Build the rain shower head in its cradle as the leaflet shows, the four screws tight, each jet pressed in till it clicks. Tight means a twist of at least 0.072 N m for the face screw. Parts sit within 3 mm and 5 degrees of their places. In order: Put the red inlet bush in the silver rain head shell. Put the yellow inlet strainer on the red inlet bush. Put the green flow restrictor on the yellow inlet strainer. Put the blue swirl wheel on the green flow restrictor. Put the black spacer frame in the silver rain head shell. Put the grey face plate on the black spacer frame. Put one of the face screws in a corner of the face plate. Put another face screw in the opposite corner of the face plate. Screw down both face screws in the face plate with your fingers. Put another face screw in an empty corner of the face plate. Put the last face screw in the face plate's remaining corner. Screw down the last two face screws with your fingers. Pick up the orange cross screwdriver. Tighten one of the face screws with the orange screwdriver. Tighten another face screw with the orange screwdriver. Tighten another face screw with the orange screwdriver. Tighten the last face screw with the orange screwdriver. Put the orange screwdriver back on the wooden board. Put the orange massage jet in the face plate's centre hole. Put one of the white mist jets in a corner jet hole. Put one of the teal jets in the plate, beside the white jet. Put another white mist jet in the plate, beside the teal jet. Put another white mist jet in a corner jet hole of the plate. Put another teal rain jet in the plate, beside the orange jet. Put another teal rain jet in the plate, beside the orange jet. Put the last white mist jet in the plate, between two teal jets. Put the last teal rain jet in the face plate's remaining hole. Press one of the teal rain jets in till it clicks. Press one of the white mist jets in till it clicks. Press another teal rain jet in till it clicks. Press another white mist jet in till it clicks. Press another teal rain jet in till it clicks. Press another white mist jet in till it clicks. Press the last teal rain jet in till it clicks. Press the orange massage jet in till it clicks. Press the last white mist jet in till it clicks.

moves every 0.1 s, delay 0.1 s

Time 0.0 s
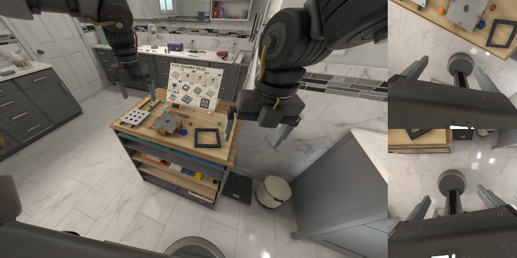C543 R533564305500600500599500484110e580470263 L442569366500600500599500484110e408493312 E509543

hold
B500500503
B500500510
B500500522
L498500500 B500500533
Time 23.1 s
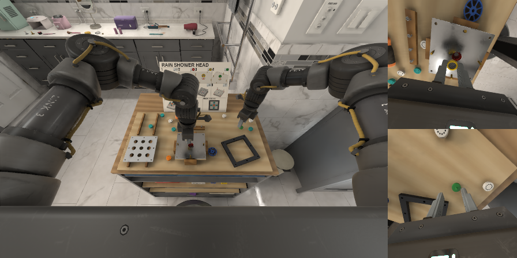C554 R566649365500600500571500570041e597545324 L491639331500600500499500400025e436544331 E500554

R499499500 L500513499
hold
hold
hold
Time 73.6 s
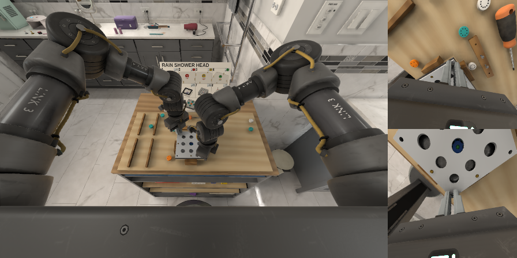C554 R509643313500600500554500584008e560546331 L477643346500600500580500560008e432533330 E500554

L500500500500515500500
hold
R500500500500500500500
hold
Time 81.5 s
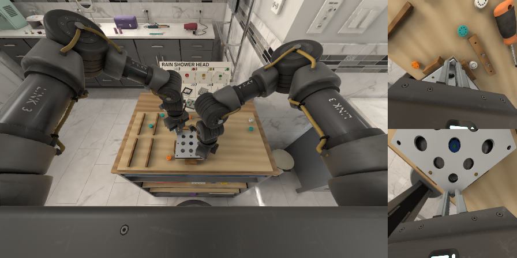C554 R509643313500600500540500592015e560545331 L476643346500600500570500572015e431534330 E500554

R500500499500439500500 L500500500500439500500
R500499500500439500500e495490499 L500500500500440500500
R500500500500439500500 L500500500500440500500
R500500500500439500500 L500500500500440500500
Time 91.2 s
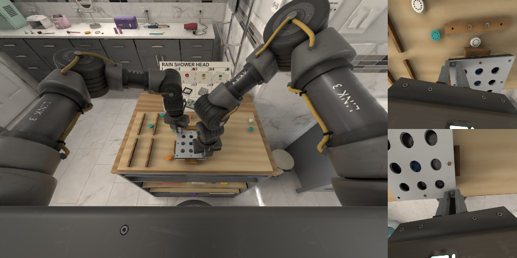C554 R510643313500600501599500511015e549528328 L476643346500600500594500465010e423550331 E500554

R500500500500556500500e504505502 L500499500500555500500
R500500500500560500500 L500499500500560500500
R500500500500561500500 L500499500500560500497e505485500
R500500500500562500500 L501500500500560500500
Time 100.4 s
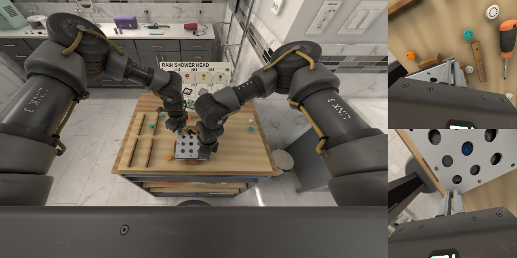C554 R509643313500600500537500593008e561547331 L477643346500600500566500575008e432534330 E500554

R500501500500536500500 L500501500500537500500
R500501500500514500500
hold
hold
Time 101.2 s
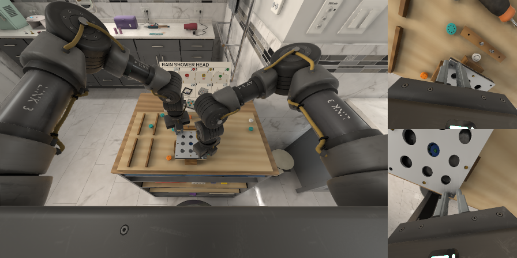C554 R509643313500600501578500562022e560548331 L477643346500600501595500531022e434530329 E500554

hold
hold
R501491500499497500500 L499490501500496500500
R503482500499492500500 L500482501500491500500
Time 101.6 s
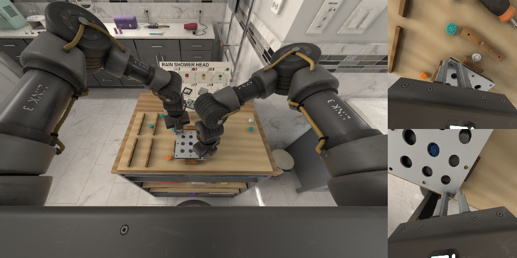C554 R509643313500600501578500562022e560548331 L477643346500600501595500531022e434530329 E500554

R506482502500484500500 L502483503500483500500
R510491502500477500500 L503493503499476500500
R514497503500469500500 L504498506500469500500
R516498504500464500500e516493499 L505501508500464500500
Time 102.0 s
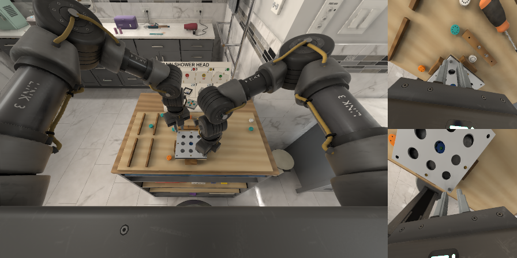C554 R512637314500600500564500577022e564543331 L477638347500600500586500551022e433528329 E500554

R517498505500462500500e515491498 L505501508500460500500
R517497505500460500500 L505500507500459500500
R517497504500460500500 L504500506500459500500
R517497504500460500500 L505500507500460500500
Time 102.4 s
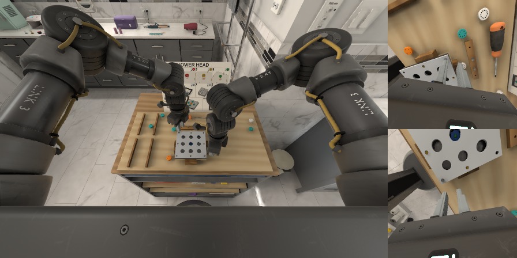C554 R518637315500600500516500599022e571540330 L479638350500600500547500588022e433532329 E500554

R517497505500460500500 L505501508500460500500
R517498505500460500500e515493496 L505501508500460500500
R517498504500460500500 L505500507500459500500
R516497504500460500500 L505500507500459500500
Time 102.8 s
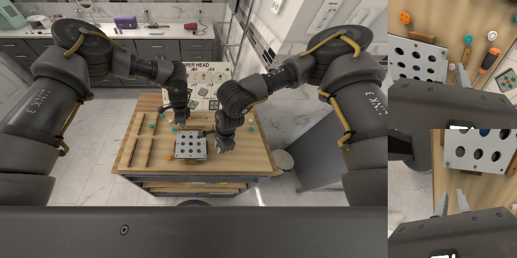C554 R525635317500600500460500592022e578538329 L481638353500600500491500600022e433537330 E500554

R516497504500460500500 L505501507500460500500
R517497505500459500500 L505503507500460500500
R518498505500459500500e517495495 L505505508500459501500
R517498505500460500500e516493495 L505508507500459501500
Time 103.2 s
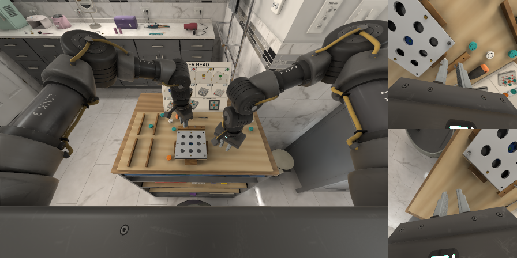C554 R532634319500600499417500556022e585536327 L483638356500600499438501579022e434542331 E500554

R517497504500460500500e516494494 L505509507500459500500
R516497504500460500500e517495494 L505509507501460500500
R516497504500461500500e516497494 L504510507501459500500
R515497504500463500500e515496494 L505509507500460500500e510509499
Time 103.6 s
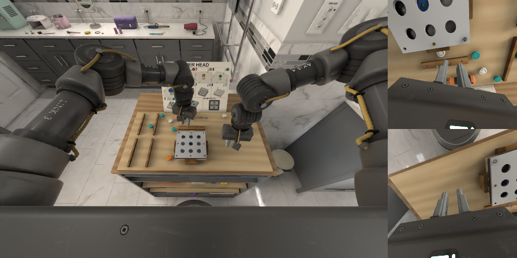C554 R539633321500600499400500501022e592534325 L485642359500600499405500531022e436549331 E500554

R514498504500468500500e513496494 L505510507500461500500e510508499
R511498503500474500500e510496495 L505509507500463500500e510510498
R508499502500481500500e508498496 L503508505500468500500e508509499
R505499501500487500500e506499497 L502506505500473500500e508503498
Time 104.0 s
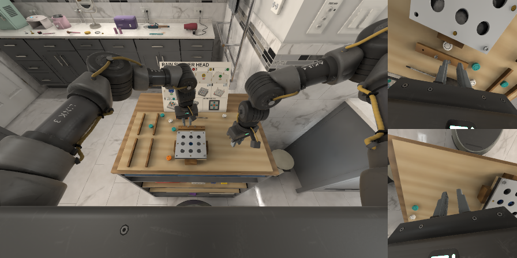C554 R545632323500600499410500457022e597532322 L487646362500600500403500476022e440553331 E500554

Re502500499 L502504504501480500500
R501499500500498500500 L502502502501487500500
L501501500500494500500
L500501500
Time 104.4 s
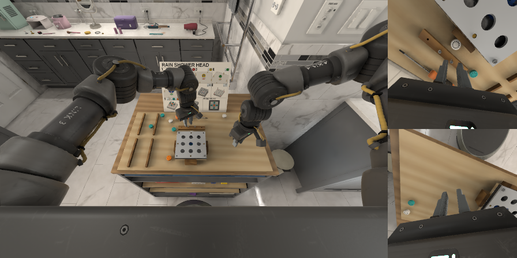C554 R546632323500600499416500446022e599532322 L488648363500600500415500448022e442555331 E500554

hold
hold
hold
L499507502
L499513503
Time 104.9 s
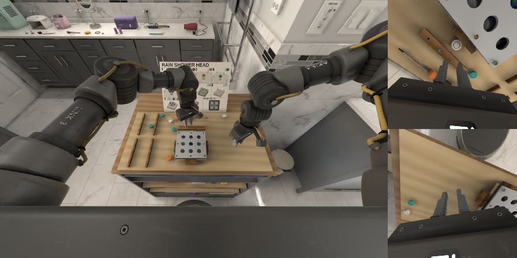C554 R547632323500600499416500446022e599532321 L488648363500600500415500447022e443555331 E500554

L500515502
L501512501
L500507500
L500503500
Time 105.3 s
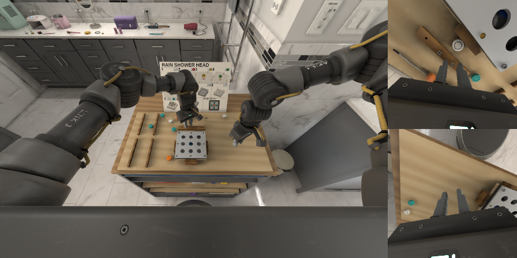C554 R547632323500600499416500446022e599532321 L488654364500600500415500447022e444559330 E500554

hold
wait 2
L500500500500500500478
hold
hold
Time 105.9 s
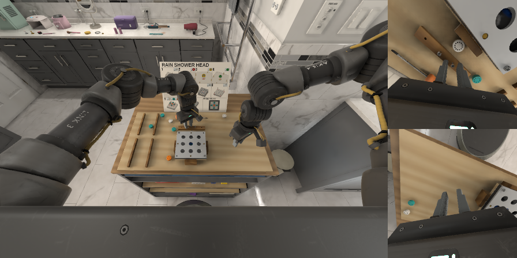C554 R547632323500600499416500446022e599532321 L488655364500600500415500447022e445560330 E500554

hold
hold
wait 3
L500491500
R499499501 L499481498
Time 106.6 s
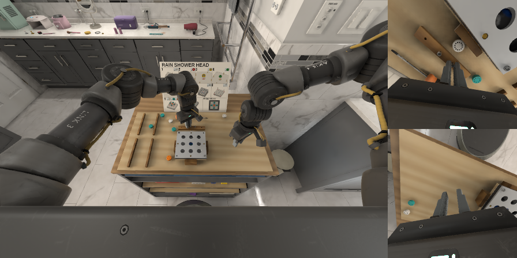C554 R547632323500600499416500446022e599532322 L488655364500600500415500447008e445560330 E500554

R494491505 L498470491
R486485511 L496464481e481466503
R474492521 L492462469e474461502
R463504529 L489466458e472462500
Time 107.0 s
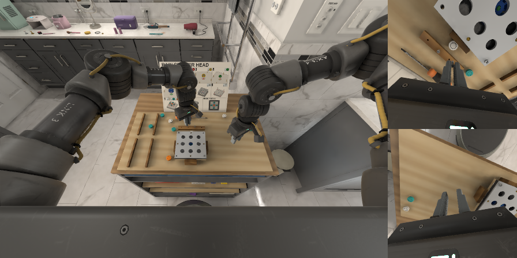C554 R543628326500600499416500446022e596530322 L487642359500600501415501447008e439551331 E500554

R458512533 L487477451e475472498
R457513536 L487486447e476483498
R458514535 L487495443
R459512535 L488497443
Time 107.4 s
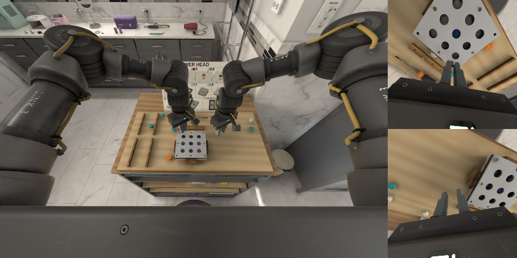C554 R526633340500600499416500447022e580533327 L483633339501600501415501447008e429539331 E500554

R459515534 L487500442e491498499
R460517534 L488501447e502490498
R461522533 L491508460e507495499
R464526531 L494515475
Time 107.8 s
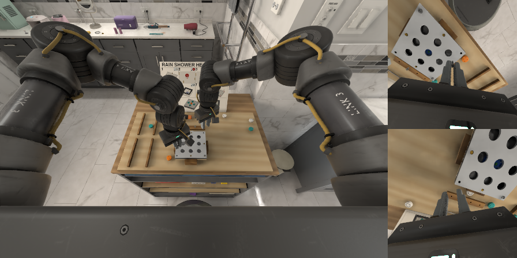C554 R510639354500600499416500447022e561540331 L478633318500600501415501447008e424537330 E500554

R471524525 L498513489
R479518519
R489510510
L501500499
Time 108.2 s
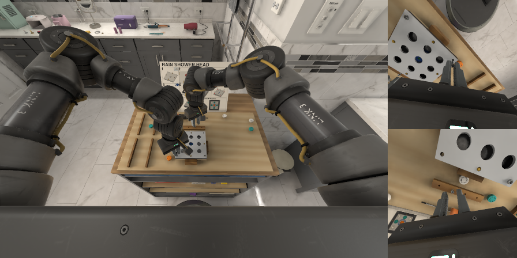C554 R499648363500600499416500447022e543549329 L477637313500600500415500447008e426539330 E500554

hold
hold
hold
R500507502 L499501500
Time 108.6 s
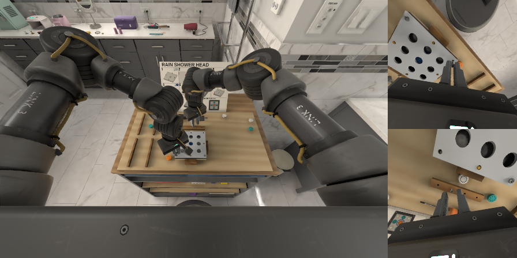C554 R498648364500600499416500446022e540550329 L477637313500600500415500447008e425539331 E500554

R501514503 L499502500501499501500
R501516502 L499503499
R501513501 L500503499
R501507500 L500504500
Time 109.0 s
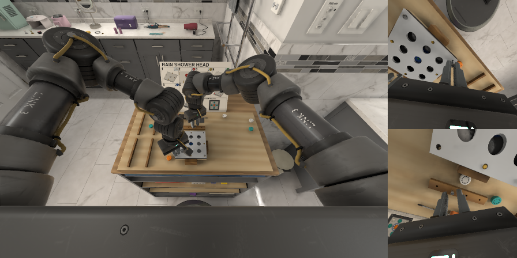C554 R498653364500600499416500446022e539554329 L476638313500600501416500446008e426540331 E500554

L500504500
L500503500
hold
R500500500
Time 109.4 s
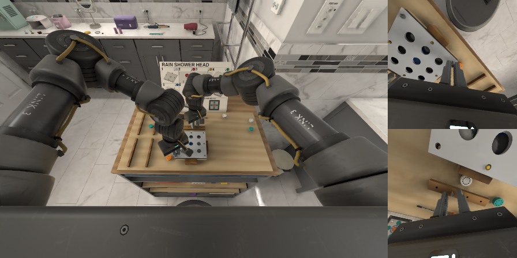C554 R498654364500600499416500446022e539555328 L476639313499600501416500446008e427541331 E500554

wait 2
R500500500500500500478 L500502499
L500504499
L500504500
hold
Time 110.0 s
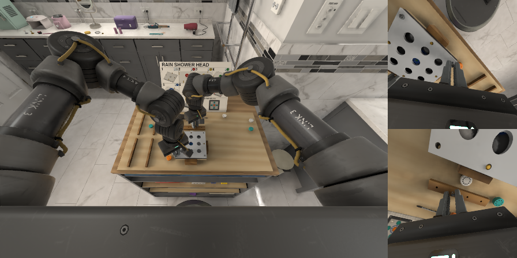C554 R498654364500600499416500447008e539555329 L476640313499600501416500446008e427542331 E500554

hold
hold
L500504500
L500509500
hold
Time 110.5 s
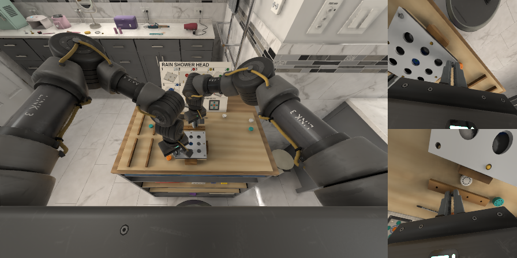C554 R498654364500600499416500446008e539555329 L476641313499600501416500446008e427543331 E500554

L500503500
hold
hold
R500491500
R501482499
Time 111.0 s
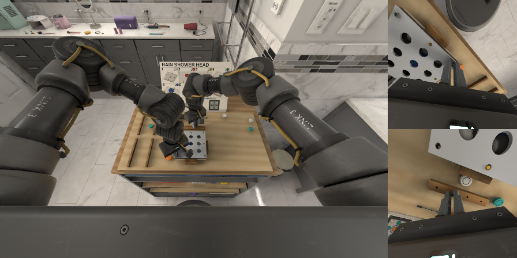C554 R498654364500600499416500446008e539555329 L476643313500600501416500446008e427544331 E500554

R504472493
R509468485
R515467476500500500500e534467504
R519470468500500500500
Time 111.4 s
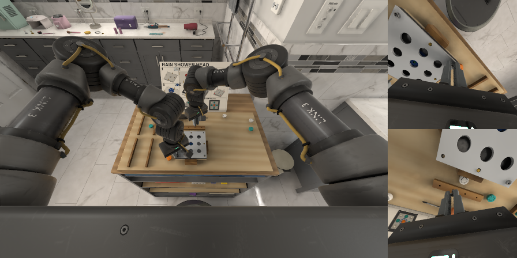C554 R500645362500600500416500447008e545547330 L476643313500600501416500446008e427544331 E500554

R521475465
R520483467500500500500
R513498478
R506511490
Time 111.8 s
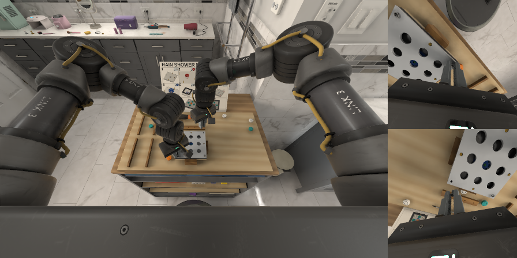C554 R508634348500600501416500446008e560537330 L476643313500600501416500446008e427544331 E500554

R502512497
R500505500
hold
hold
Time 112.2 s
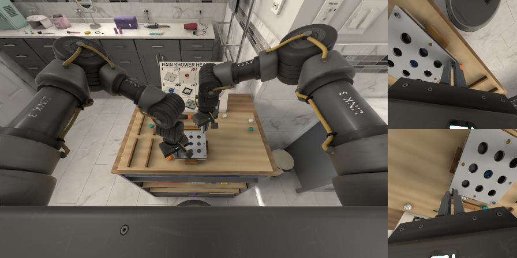C554 R510637346500600501415500447008e562539330 L476643313500600501416500446008e427544331 E500554

hold
R500501500
R500502500499500500500
R500503500
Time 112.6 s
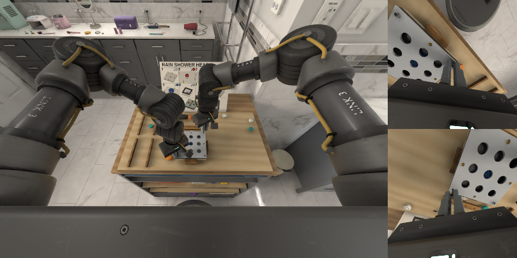C554 R510637346500600500416500447008e561539331 L476643313500600501416500446008e427544331 E500554

R500503500
R500503500
R500504500
hold
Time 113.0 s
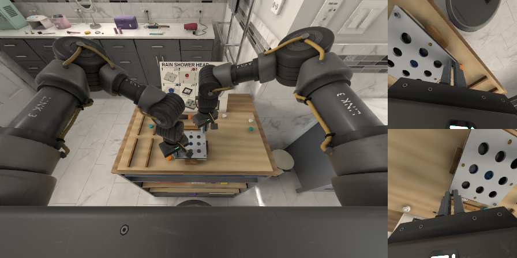C554 R510639345500600500415500447008e561540331 L476643313500600501416500446008e427544331 E500554

hold
hold
R500502500
R500505500
hold
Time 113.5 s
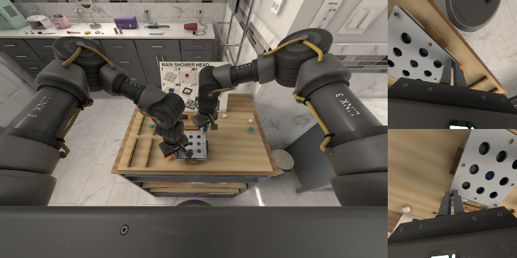C554 R510640345500600500415500447008e561541331 L476643313500600501416500446008e427544331 E500554

hold
hold
R500505500
R500509500
R500508500
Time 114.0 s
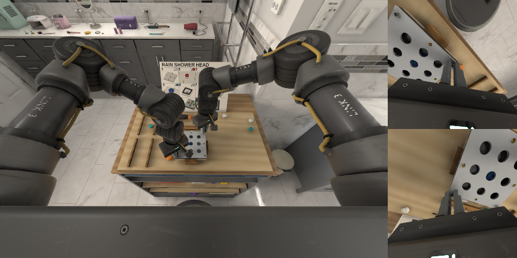C554 R510641346500600500415500447008e561542331 L476643313500600501416500446008e427544331 E500554

hold
hold
R500501501500509500500 L500501500499509500500
R500501501500520500500 L500501500499520500500
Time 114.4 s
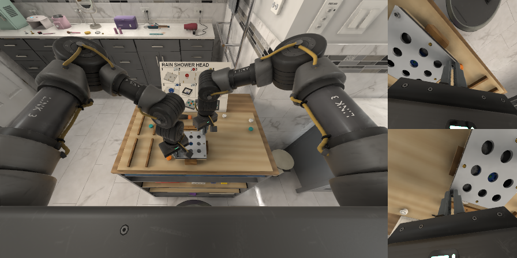C554 R510643345500600500416500446008e560543331 L476643313500600501416500446008e427544331 E500554

R500501501500534500500 L500501500500537500500
R500501501500545500500e505509501 L500501500500550500500e502494500
R501501501500552500500 L499501500500557500500
R501501501500553500500 L499501500500558500500
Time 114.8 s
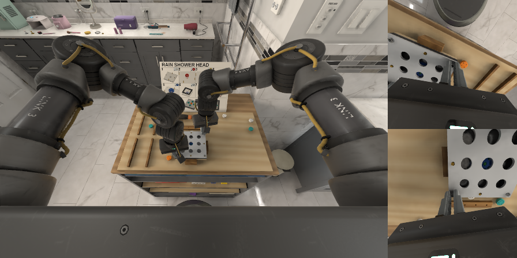C554 R510643345500600499401500487008e562546331 L476643313500600500400500490008e427543331 E500554

R501501501500554500500e503505500 L499501500500559500500
R502501501500553500500e502499500 L499501500500558501500
R502501501500553499500 L499502500500558501500
R502501501500553499500e501502500 L499502500499558501500e503494500
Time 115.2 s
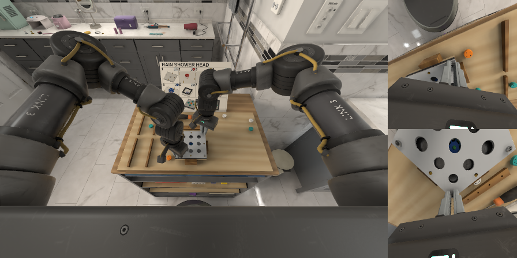C554 R509643345499600500418500558008e563548331 L477643313500600501426500567008e428541331 E500554

R502501500500554499500e501503501 L499502500499559501500
R503501500500554499500e501499501 L499502500500558501500
R503501500500554500500e502498500 L499502500500559500500
R502501500500553499500 L499502500500559501500
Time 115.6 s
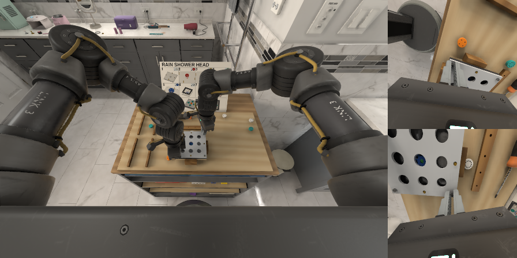C554 R509643345499600500480500598008e563549331 L476643313500600500499500600008e430539331 E500554

R502501499499553499500e499500500 L499502500500559501500
R502501499499554500500 L499502500500558501500
R502501499499553500500e501498500 L499502501499558501500
R502501498499553499500e499497501 L499502501499558501500
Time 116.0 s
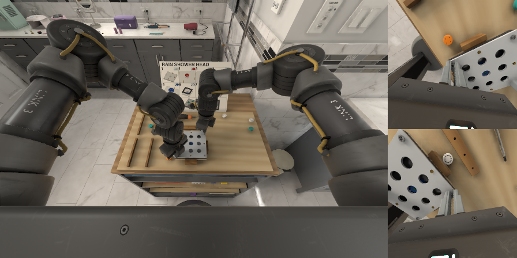C554 R509642346499600500552500585008e564549331 L476642313500600501573499568008e431536330 E500554

R502501498499553499500 L499502501500558500500
R501501498499550500500 L499502501500554500500
R501501498499532500500 L499502501500535500500e504496499
R501501498499513500500 L500502501501514501500
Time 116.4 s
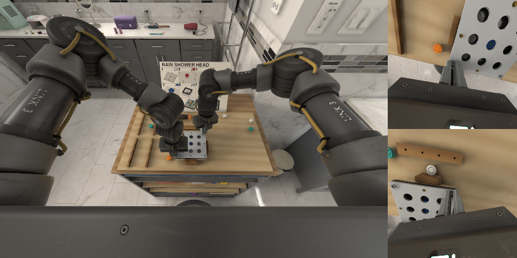C554 R510643346500600501596500529008e564551331 L476643313500600500600500494008e431536330 E500554

L500502501501503501500
hold
hold
R501500498499491500510 L500501500500490500510
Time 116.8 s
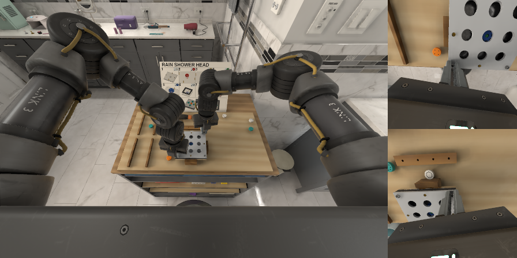C554 R510643346499600501598500517008e564552331 L476643313499600500598501481008e433534330 E500554

R501499499499480500507 L499500500500479500507
R501499499499463499500e496489501 L499500500500462500500
R500499500500449500500 L500500500501447500500
R499499500500440500500 L501499500501439500500
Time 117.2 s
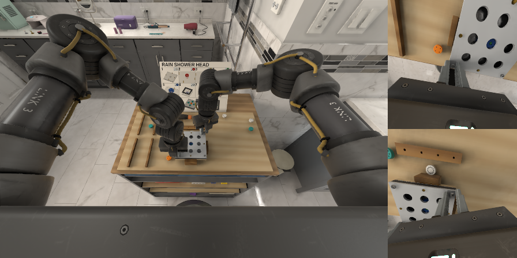C554 R510643345500600500590500543017e564550331 L476643313499600500600501508015e432535330 E500554

R500499500500438500500e493486499 L500500500500438500500
R500500500500439500500 L500500500500438499500
R500500500500439500500e493484499 L500500500501438500500e497504501
R500500500500439500500 L500499500501439500500
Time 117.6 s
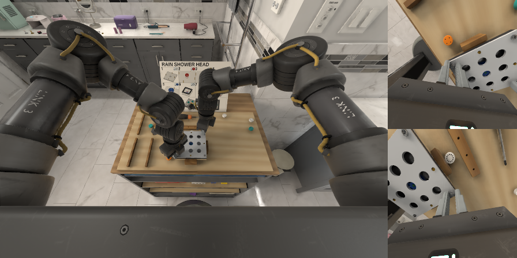C554 R510642345500600500526500597015e561543331 L476642313500600500558500582015e430537331 E500554

R500499500500439500500 L500500500500438500500
R500500499500439500500e492485498 L500501499500438500500e497505501
R500500500500439501500 L500500500500438500500
R500500500500439501500 L500500500501438500500
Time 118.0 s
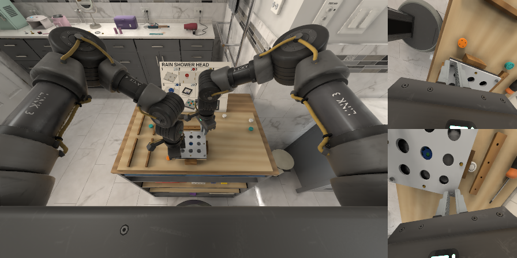C554 R510643346500600500444500583015e558538330 L476643313500600500475500597015e429540331 E500554

R501500500501439500500 L500500500501438500500e496504501
R500499500501438500500e497495499 L500500499500438500500
R500500500500439500500e501501500 L500500500500439500500
R500500500500439500500e500501500 L500500500500438500500
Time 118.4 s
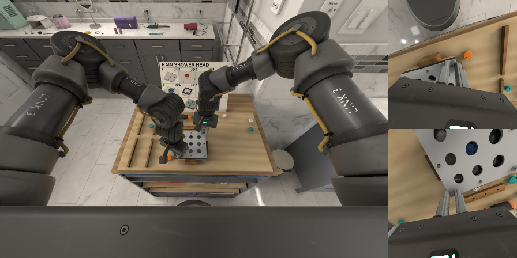C554 R510643346500600500401500510015e555534330 L476643313500600500409500542015e428542331 E500554

R501501500500439500500e500500500 L500500500500438500500
R500500500500439500500e500500500 L500500500501438500500
R500500499500439500500e500500500 L500500500501439500500
R500499499500439500500e500500500 L500500499500438500500
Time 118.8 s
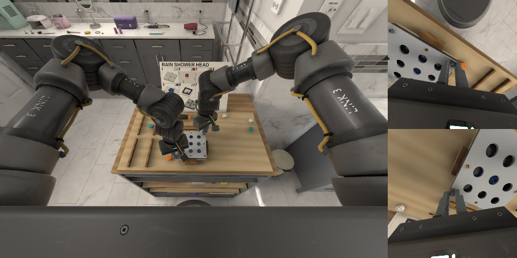C554 R510643346500600500427500431015e556534330 L476643313500600500409500458015e427544331 E500554

R500500500500439500500e500500500 L500500500500438500500
R500500500500439500500e500500500 L500500500500439500500
R500500500500439500500e500500500 L500500500500438500500
R500500500500439500500e500499500 L500500500500438500500
